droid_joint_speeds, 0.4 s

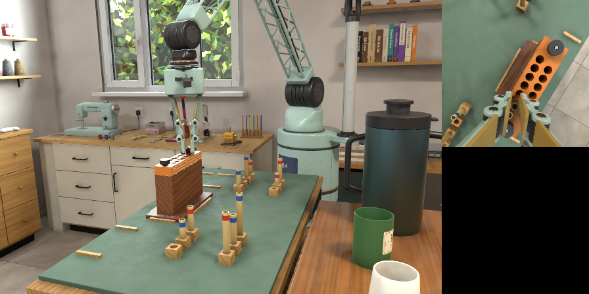R joints -16 34 100 0 46 -42, 770 208 210, -1 0 -100, 84 -53 0, 14. Torso joints 175. Base. Camera 1356 1271 453, -54 -81 -20, -83 56 -3

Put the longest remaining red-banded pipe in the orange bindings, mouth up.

[0.00, 0.01, 0.01, 0.00, -0.01, 0.00, 0.83, 0.000, 0.000, 0.000, 0.000]
